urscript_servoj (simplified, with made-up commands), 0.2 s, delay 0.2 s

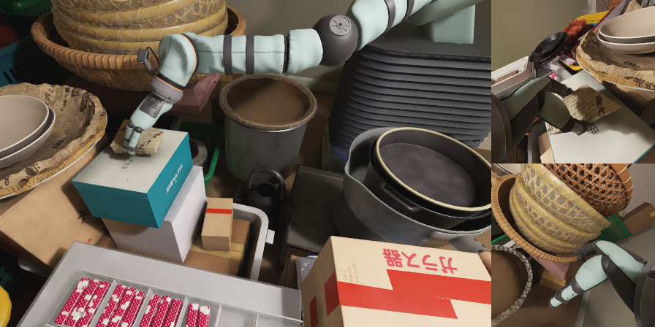R joints 150 45 -84 112 -129 107 -115, 532 31 857, 0 0 -100, 100 0 0, 81, tips 13 -10 103, 18 89 104, 3 90 105. L joints 70 56 -16 43 41 -69 113, 756 584 556, 41 -7 -91, -8 -100 4, 57, tips 13 -7 105, 18 -79 107, 3 -73 106. Torso joints 9. Camera 462 956 921, 10 -69 -72, -98 -19 5
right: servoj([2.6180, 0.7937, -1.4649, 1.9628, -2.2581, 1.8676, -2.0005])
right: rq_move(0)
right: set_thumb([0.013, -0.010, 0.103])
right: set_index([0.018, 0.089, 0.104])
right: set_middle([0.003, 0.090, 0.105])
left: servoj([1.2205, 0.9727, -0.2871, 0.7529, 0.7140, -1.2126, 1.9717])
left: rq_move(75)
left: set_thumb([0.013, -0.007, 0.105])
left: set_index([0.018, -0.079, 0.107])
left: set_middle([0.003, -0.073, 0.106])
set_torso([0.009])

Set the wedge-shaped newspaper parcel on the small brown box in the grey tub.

right: servoj([2.6143, 0.7958, -1.4657, 1.9660, -2.2597, 1.8656, -1.9981])
left: servoj([0.7318, 1.2072, -0.1123, 1.3493, 0.9475, -1.3155, 2.0515])
left: rq_move(121)
left: set_thumb([0.013, -0.018, 0.104])
left: set_index([0.018, -0.076, 0.108])
left: set_middle([0.003, -0.065, 0.105])
